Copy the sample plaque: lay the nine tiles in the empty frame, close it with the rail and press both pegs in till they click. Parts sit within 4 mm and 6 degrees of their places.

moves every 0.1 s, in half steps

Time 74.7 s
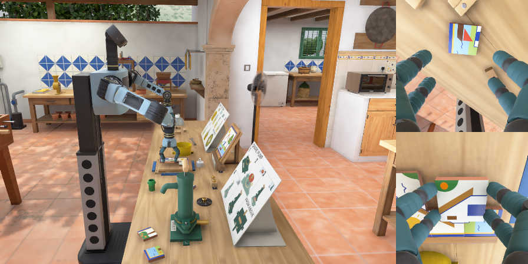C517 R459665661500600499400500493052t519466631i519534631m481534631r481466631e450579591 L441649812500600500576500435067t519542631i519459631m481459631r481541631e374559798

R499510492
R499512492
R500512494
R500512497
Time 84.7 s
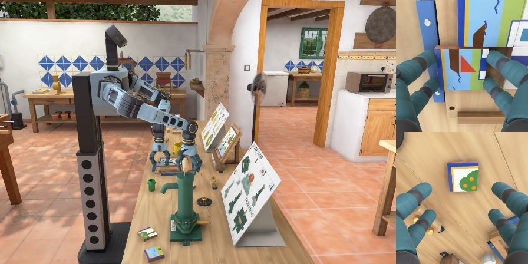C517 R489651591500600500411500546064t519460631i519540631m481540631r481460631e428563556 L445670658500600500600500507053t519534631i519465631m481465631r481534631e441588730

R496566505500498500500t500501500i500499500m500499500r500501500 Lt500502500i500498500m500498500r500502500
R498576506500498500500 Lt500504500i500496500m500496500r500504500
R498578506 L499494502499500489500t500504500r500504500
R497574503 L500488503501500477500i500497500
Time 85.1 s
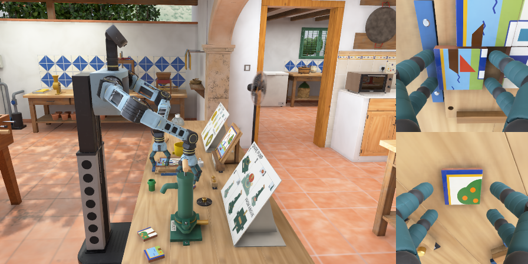C517 R489665591499600500411499546063t519460631i519539631m481539631r481461631e432569560 L445670658504600500600496507060t519538631i519461631m481461631r481538631e441588730

R496560502 L506484505502500470500i500499500
R496544502 L516488506502500473500
R497524503 L525492508501500480500
R499510502 L528496508
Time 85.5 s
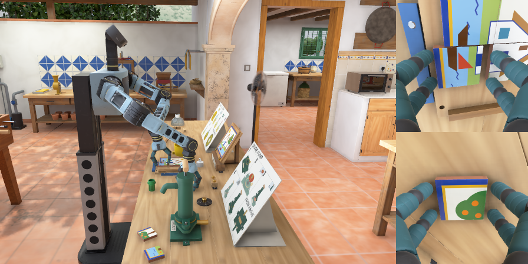C517 R489672592500600500411499546063t519460631i519540631m481540631r481460631e434573563 L449668659519598502598481507062t519539631i519461631m481461631r481539631e442586729

L526498507
L520498504
hold
hold
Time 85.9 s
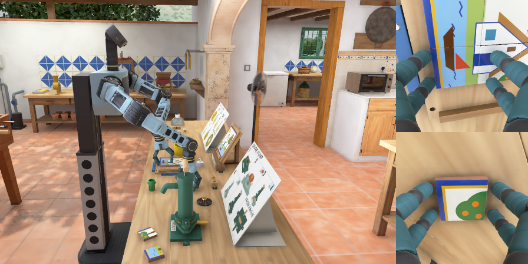C517 R489673592500600500411500546063t519460631i519540631m481540631r481460631e434573563 L452667659519598502598481507064t519539631i519459631m481459631r481539631e443585730

hold
Li500503500m500503500
hold
Li500504500m500504500
hold
Rt500505500i500495500m500495500r500505500 Lt500503500i500502500m500502500r500503500
R499500502 L496500502
Rt500505500i500495500m500495500r500505500 L492496501
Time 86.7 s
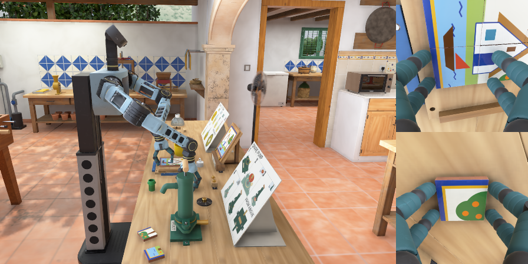C517 R489673592500600500411500546056t519464631i519536631m481537631r481464631e434573563 L452667659519598502598481507066t519541631i519458631m481458631r481541631e442585730

Rt500505500i500495500m500495500r500505500 L489486501
R499500502t500500501i500499500m500499500r500505500 L490470502i500501500m500501500
Rt500502500i500497500m500497500r500503500 L493448502i500499500m500499500
Rt500506499i500490499m500490499r500509499 L495432503500502500500
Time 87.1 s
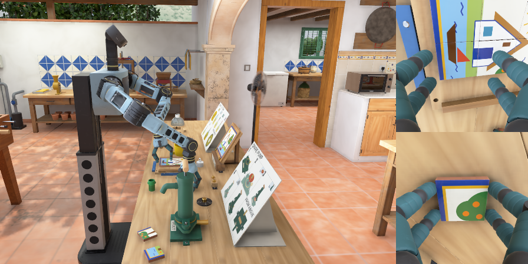C517 R489673592500600500411500546055t519465632i519536631m481536631r481465631e434573563 L450663659520598501598480507066t519541631i519460631m481460631r481541631e443584731

Rt500511497i500483497m500483497r500515497 L497438503500518503500e515460513
Rt500512498i500481497m500481497r500517497 L498456506500540503500
Rt500511498m500482497 L499466507502568504500
L499470510502590504500
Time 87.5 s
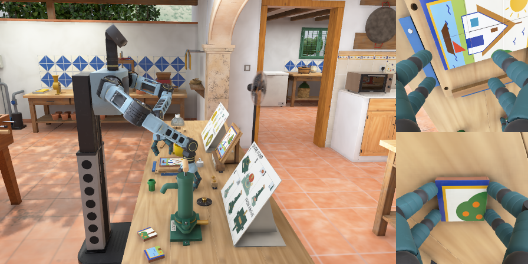C517 R489673592500600500411500545052t519466631i519535631m481535631r481466631e434573563 L450653660518598496596482479066t519541631i519459631m481459631r481541631e446577734

L499468510503604505500
L499466510503608505500
R499490502 L498466511503610505500
R496480502 L498466514503610505500
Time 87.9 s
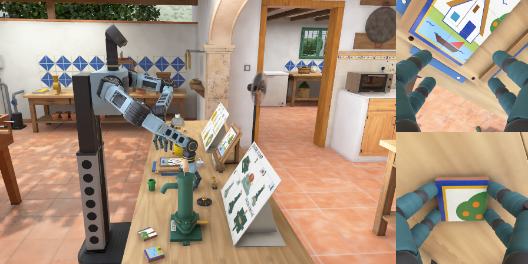C517 R489672592500600500411500546052t519466631i519535631m481535631r481466631e434573563 L450647661509599489562486423066t519541631i519459631m481459631r481541631e447569739

R497456503 L497468516505612504500
R496434505498498499500 L497470519504612501500
R495408515500490500500 L496470520504612501500
R491394535500480500500e493454484 L496470520504612501500
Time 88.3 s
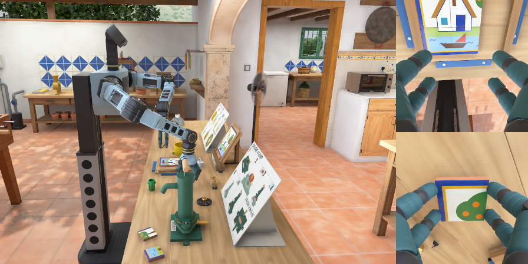C517 R489662592500600500410500544052t519466631i519535631m481535631r481466631e431568559 L450642664501599488507488401066t519541631i519459631m481459631r481541631e448563743

R483408569499472502500e504464495 L496472520506612500500
R474432604499468502500 L496472520506612500500
R467464627500466503500 L497472521504612498500
R465484639502466501500 L497472521504612498500
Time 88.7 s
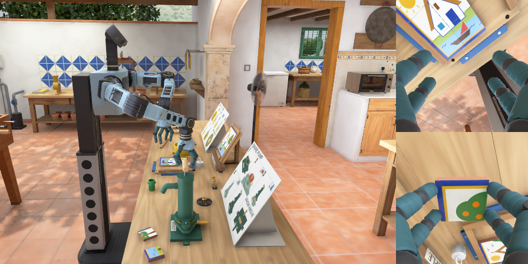C517 R484649611500600499403500524052t519466631i519535631m481535631r481466631e433564560 L449637668495600494435492425066t519541631i519459631m481459631r481541631e448558744

R463494642502466501500 L496472520503612497500
R463500642502468501500 L495472522503610497500e500474500
R464510638502468501500 L495470522502610494500
R465524630500468500500 L495470522501612496500
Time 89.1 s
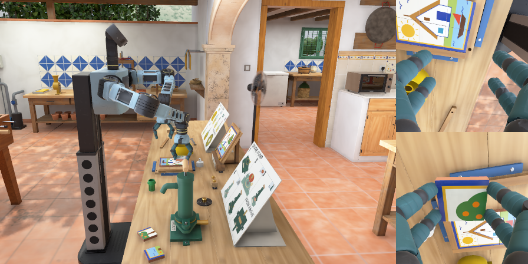C517 R478650635500600499400500504052t519466631i519535631m481535631r481466631e443566571 L448632672495600499401495484066t519541631i519459631m481459631r481541631e448553745

R471548604500472500500 L495472522501612496500
R479568574501480498500 L495472522501612496500
R487570539503488500500 L493474520498610496500
R494558516e508526525 L494474519498606496500
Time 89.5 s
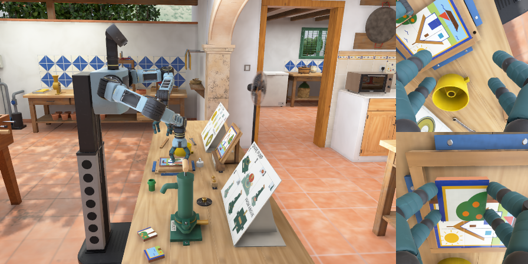C517 R474661648499600499400499492052t519466631i519535631m481535631r481466631e449573583 L448627675499600500414499551066t519541631i519459631m481459631r481541631e447550748

R496534502 L494476516500590497500
L497480513498572499500e494486513
L496488507498544499500
L497496503500520500500
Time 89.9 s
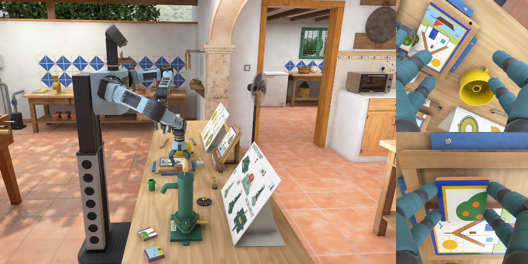C517 R474664648500600500400500492052t519466631i519535631m481535631r481466631e449574585 L447624677500600500441500581066t519541631i519459631m481459631r481541631e446547751

hold
hold
L499498502500500500500
hold
R499498502
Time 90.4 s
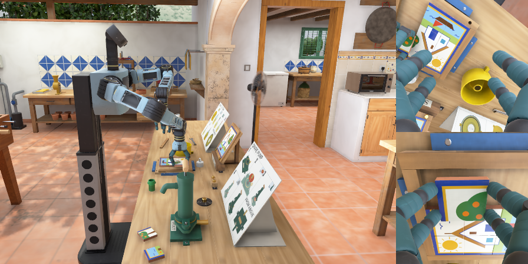C517 R474665648500600500400500492052t519466631i519535631m481535631r481466631e449574584 L448624677500600500442500581066t519541631i519459631m481459631r481541631e446547751

hold
L497500500
L496500499
hold
L496500499
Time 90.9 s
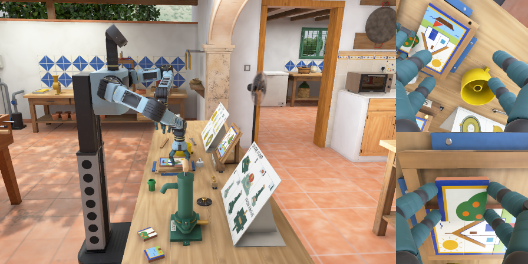C517 R474664648500600500400500492052t519466631i519535631m481535631r481466631e449574585 L447624677500600500442500581066t519541631i519459631m481459631r481541631e446547750

hold
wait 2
R498500499497500500500
R498500493493502499500
R498502490491502498500
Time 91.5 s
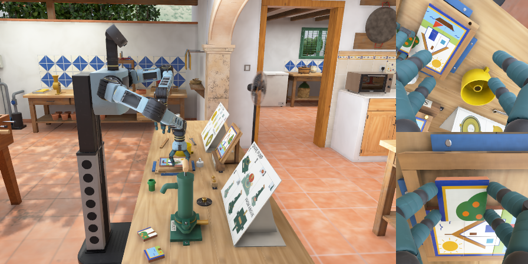C517 R474665647500600498400499492052t519466631i519535631m481535631r481466631e449575585 L447624677500600500442500581066t519541631i519459631m481459631r481541631e446547750

R501502490491502498500
R500504494490502499500
R498506499489502498500
R496510502490500499500
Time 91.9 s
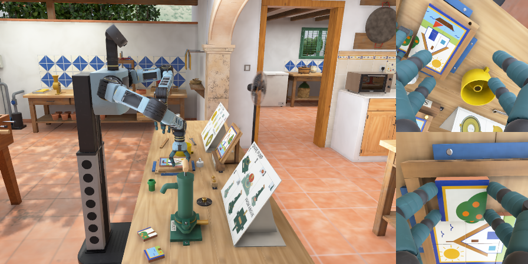C517 R475666646501600493400500493052t519466631i519535631m481535631r481466631e450575587 L447624677500600500442500581066t519541631i519459631m481459631r481541631e446547750

R496510505493500499500
R496508507
R498504509
R498504506503500500500
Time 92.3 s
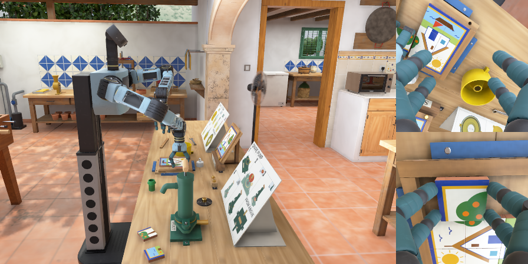C517 R474667647501599489400500493052t519466631i519535631m481535631r481466631e451576590 L447624677500600500442500581066t519541631i519459631m481459631r481541631e446547750

R499506502510500501500
R498510496513500500500
R500512494516500500500
R498510496513500500500
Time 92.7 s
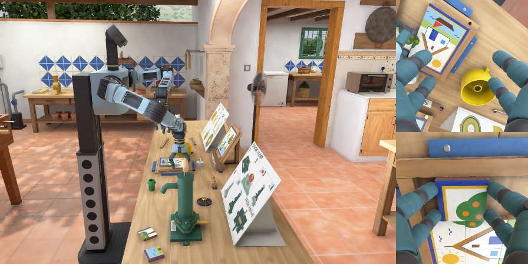C517 R475669647500600496400500493052t519466631i519535631m481535631r481466631e449577587 L447624677500600500442500581066t519541631i519459631m481459631r481541631e446547750

hold
hold
R497500500
hold
hold
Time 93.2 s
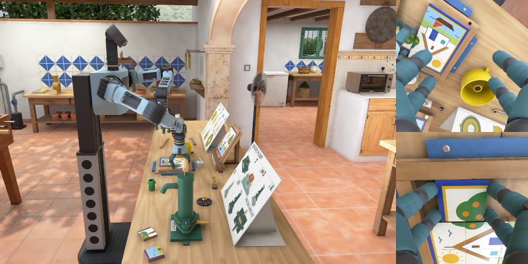C517 R475670647500600500400500494052t519466631i519535631m481535631r481466631e448577585 L447624677500600500442500581066t519541631i519459631m481459631r481541631e446547750

R500500500t500506499i500489498m500489498r500510498
Rt500501500i500498500m500498500r500502500
Rt500498500i500502500m500502500r500498500
R499500502500500497500t500496500i500504500m500504500r500496500
R499494502500498487500t500496500i500504500m500504500r500496500
R500488500501498477500
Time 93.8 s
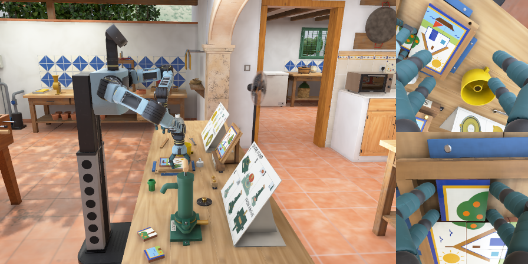C517 R475670647504600500400504493060t519462631i519539631m481539631r481462631e448577585 L447624677500600500442500581066t519541631i519459631m481459631r481541631e446547750

R507486501501500472500i500501500m500501500
R517488502502500473500
R524492502501500480500r500499500
R527496502
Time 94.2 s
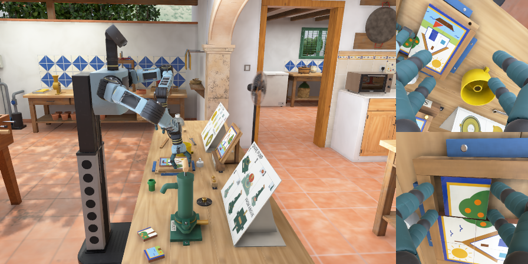C517 R478668647519598501402519493062t519461631i519539631m481540631r481461631e448576583 L447624677500600500442500581066t519541631i519459631m481459631r481541631e446547750

R524498502
R520498501
hold
R504498501
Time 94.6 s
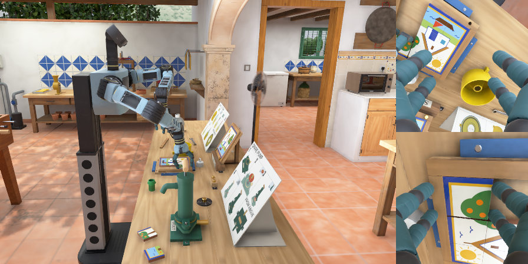C517 R482668647519598501402519493063t519461631i519541631m481541631r481461631e448576584 L447624677500600500442500581066t519541631i519459631m481459631r481541631e446547750

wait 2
Ri500497500m500497500
Rm500496500
Ri500496500
Rt500497500i500498500m500498500r500497500
R494498500
R492496501
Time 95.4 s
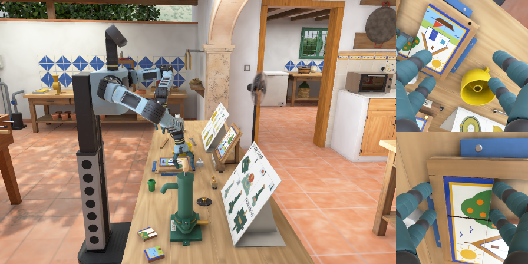C517 R482668647519598501402519493066t519459631i519541631m481541631r481459631e448576584 L447624677500600500442500581066t519541631i519459631m481459631r481541631e446547750

R489486501
R489470501i500500501m500499500
R490448499i500501500m500501500
R493426496e501460480
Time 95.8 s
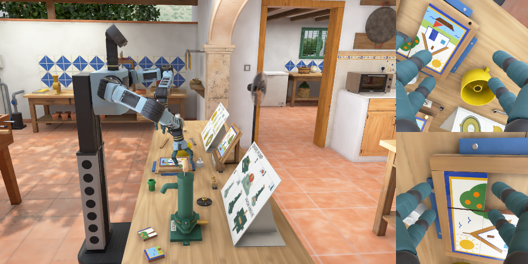C517 R480661647520598501402520493066t519458631i519541631m481541631r481458631e448574582 L447624677500600500442500581066t519541631i519459631m481459631r481541631e446547750

R491398489500492506500
R484376481499482510500i500501500
R474362469498474514500
R466360457497470516500
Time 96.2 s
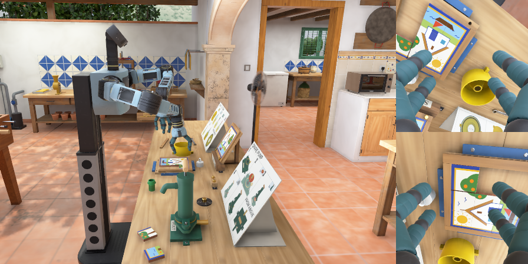C517 R477639643514599503403515482067t519458631i519542631m481541631r481458631e446563574 L447624677500600500442500581066t519541631i519459631m481459631r481541631e446547750

R461360451497470516500
R458362448494470516500e456438449 Le500498500
R456366449494472516500
R459374452494472516500
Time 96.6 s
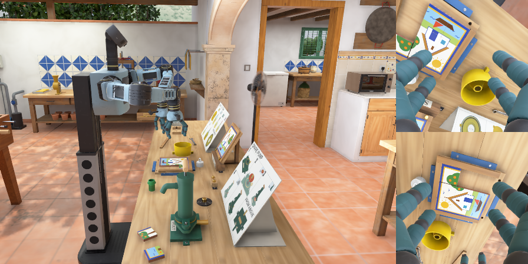C517 R470615633506600502406506465067t519458631i519542631m481541631r481458631e438553564 L447624677500600500442500581066t519541631i519459631m481459631r481541631e446547750

R466392460494476513500
R474416469494482510500
R482448482496488507500
hold
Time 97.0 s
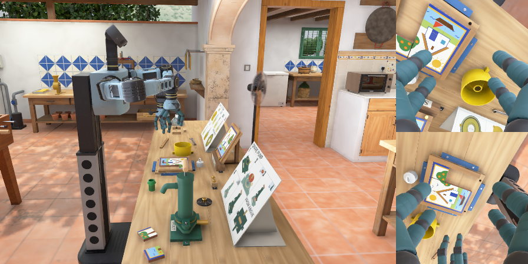C517 R466602628501600500411501455067t519458631i519542631m481541631r481458631e432548559 L447624677500600500442500581066t519541631i519459631m481459631r481541631e446547750

hold
hold
hold
B500498500
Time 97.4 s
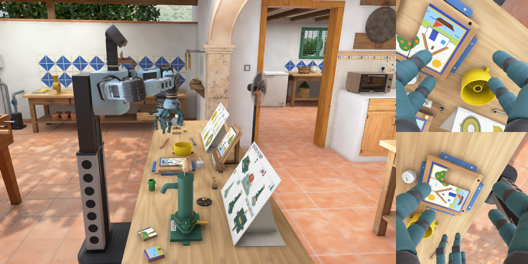C517 R466601628500600500411500455067t519458631i519542631m481541631r481458631e432548559 L447624677500600500442500581066t519541631i519459631m481459631r481541631e446547750

B499495500
B499490500
B499484500
B498478500
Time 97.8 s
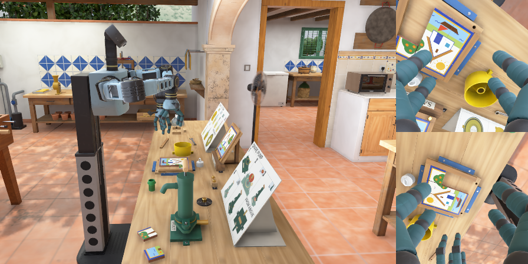C517 R466601623500600499411500455067t519458631i519542631m481541631r481458631e432548555 L447624672500600500442500581066t519541631i519459631m481459631r481541631e446547746

B497473500
B497469499
B497464499
B497459500
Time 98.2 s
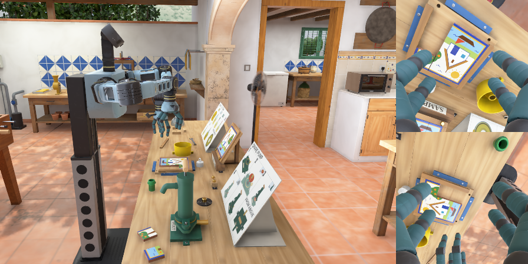C517 R465601608500600500411500455067t519458631i519542631m481541631r481458631e432548541 L447624657500600500442500581066t519541631i519459631m481459631r481541631e446547732

B496455500
B495452500
B495448500
B495444500
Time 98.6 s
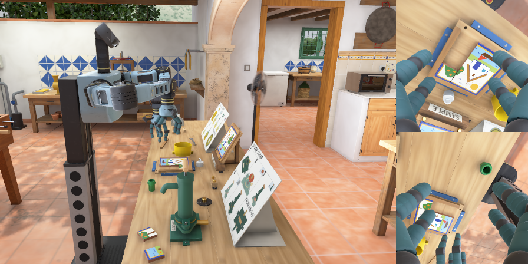C517 R465601586500600500411500455067t519458631i519542631m481541631r481458631e431548520 L446624635500600500442500581066t519541631i519459631m481459631r481541631e445547711

B495442500
B495440500
B495438499
B494436499
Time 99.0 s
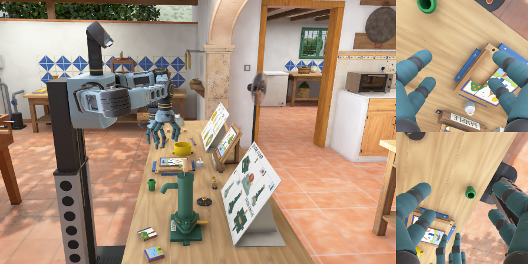C517 R465601558500600500411500455067t519458631i519542631m481541631r481458631e431548493 L446624608500600500442500581066t519541631i519459631m481459631r481541631e445547684

B494435500
B494435500
B494435500
B494435500
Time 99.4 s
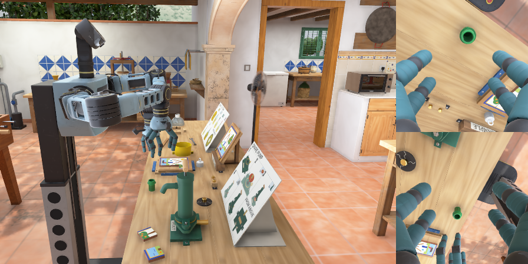C517 R464601529500600500411500455067t519458631i519542631m481541631r481458631e430548464 L445624578500600500442500581066t519541631i519459631m481459631r481541631e444547655

B495436500
B495437499
B494439499
B494441500
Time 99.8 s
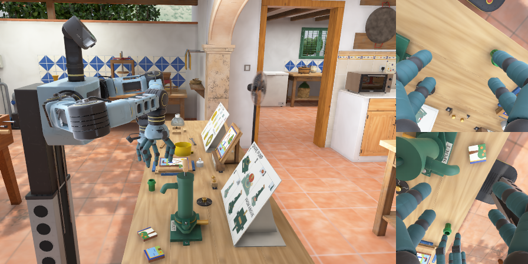C517 R464601504500600500411500455067t519458631i519542631m481541631r481458631e429548436 L445624554500600500442500582066t519541631i519459631m481459631r481541631e444547627

B495444500
B496447500
B496451500
B496454500
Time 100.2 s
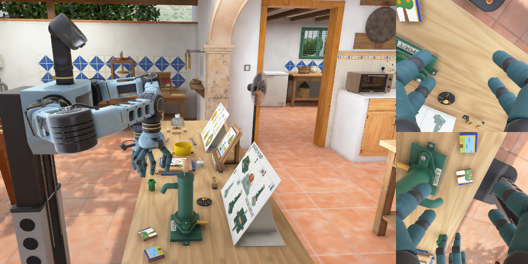C517 R463601478500600500411500455067t519458631i519542631m481541631r481458631e429548413 L445624527500600500442500582066t519541631i519459631m481459631r481541631e443547604

B496458500
B497463500
B497468500
B497472500
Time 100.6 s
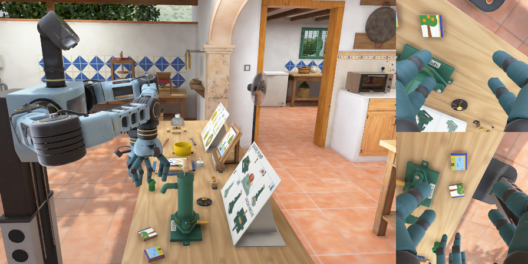C517 R463601464500600500411500455067t519458631i519542631m481541631r481458631e429548396 L444624513500600500442500582066t519541631i519459631m481459631r481541631e443547587

B498477500
B499483500
B499488500
B499493500
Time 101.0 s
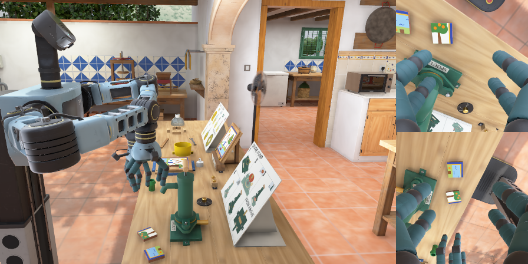C517 R463601455500600500411500455067t519458631i519542631m481541631r481458631e429548388 L444624505500600500442500582066t519541631i519459631m481459631r481541631e443547579

hold
hold
hold
hold
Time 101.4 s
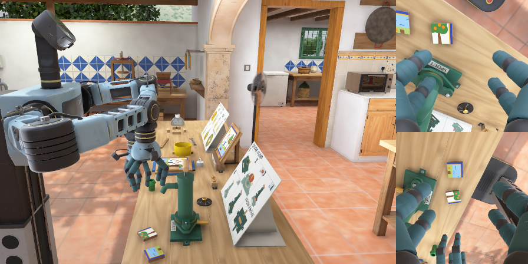C517 R462601455500600500411500455067t519458631i519542631m481541631r481458631e428548387 L444624505500600500442500582066t519541631i519459631m481459631r481541631e443547578

hold
L496518480504500493500t500499500i500501500m500501500r500499500
L493538459509500487500
L491554440513500479500
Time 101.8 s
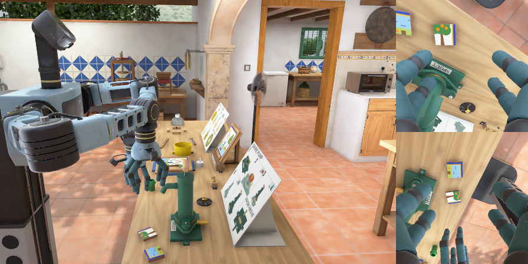C517 R462601455500600500411500455067t519458631i519542631m481541631r481458631e428548387 L444628500505600504442500581065t519541631i519459631m481459631r481541631e444548573

L492562433515500476500
L494570434518500473500
L498578443516500472500
L506586468516502472500
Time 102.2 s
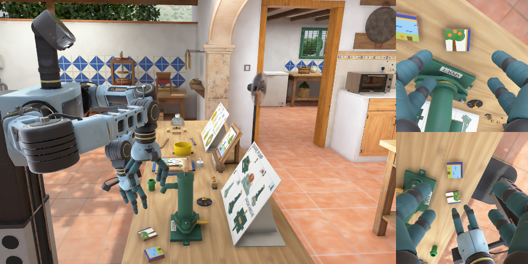C517 R462601455500600500411500455067t519458631i519542631m481541631r481458631e428548387 L444641489519597515442499581065t519541631i519460631m481459631r481541631e446553551

L516590493514502475500e487558436
L525592511510502479500e490574475
L528592519505500485500e490586502
L527592523e488586514
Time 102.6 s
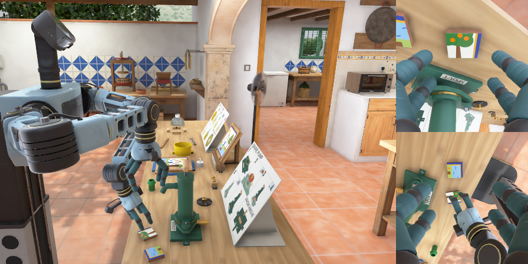C517 R462601455500600500411500455067t519458631i519542631m481541631r481458631e429548387 L448656490529593521442499581065t519541631i519460631m481460631r481541631e444565543

L526586522e486580520
L520572520e486564517
L515554516
L509532511
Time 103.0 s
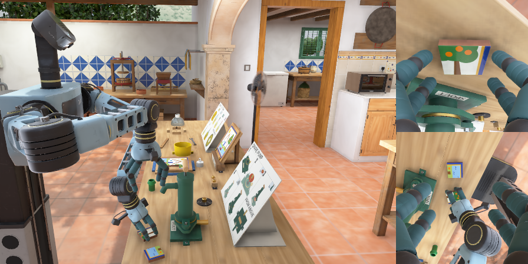C517 R462601455500600500411500455067t519458631i519542631m481541631r481458631e428548387 L452669493530593522442500581065t519541631i519460631m481460631r481541631e442577546

hold
hold
hold
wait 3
L499498504
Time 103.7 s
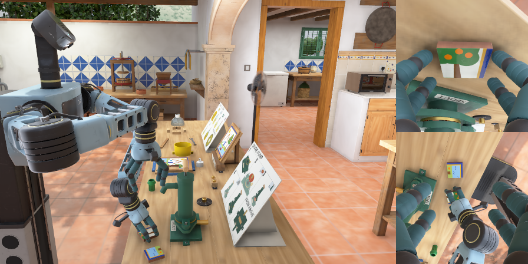C517 R462601455500600500411500455067t519458631i519542631m481541631r481458631e428548387 L453671494531593521442500581065t519541631i519460631m481460631r481541631e441578546

L500498506
hold
hold
hold
L496502502t500495500i500505500m500505500r500495500
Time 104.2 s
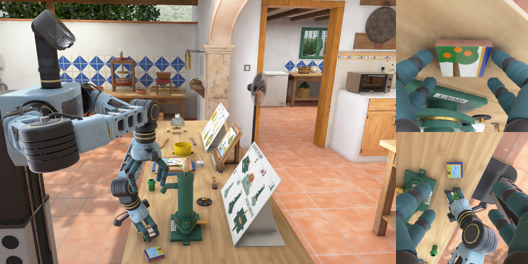C517 R462601455500600500411500455067t519458631i519542631m481541631r481458631e428548387 L453671494531593521442501581065t519541631i519460631m481460631r481541631e441578546

L494504500502500501500
Lt500495500i500505500m500505500r500495500
L496500502t500495500i500505500m500505500r500495500
Lt500499500i500502500m500502500r500498500
Lt500495499i500509499m500508499r500492499
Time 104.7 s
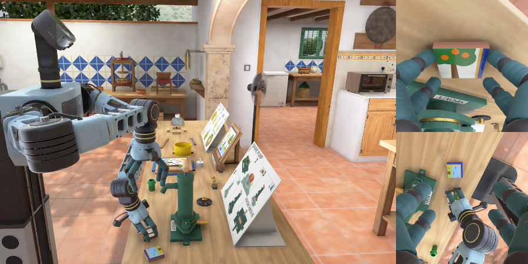C517 R462601455500600500411500455067t519458631i519542631m481541631r481458631e428548387 L453671494530593522442500581056t519535631i519463631m481466631r481534631e441578546

Lt500491499i500516498m500513498r500487498
L497500500t500489498i500519497m500516497r500484497
L487500491e494516495
L473500479t500490499i500517498m500506499r500494499e488526492
